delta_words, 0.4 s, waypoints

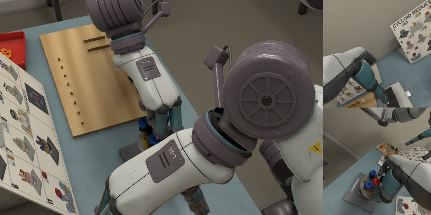R -1 618 548, 2 100 -2, 48 -3 -88, 21, tips 24 29 133, 25 87 135, 8 54 93. L -11 492 268, 0 100 0, 93 0 37, 119, tips 22 14 152, 30 -130 154, 6 -130 154. Camera 1538, 1 72 70, 100 -1 0

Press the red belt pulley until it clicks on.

R up 6 ccw 1 close 16t500512500i501488500m500500500 L left 1
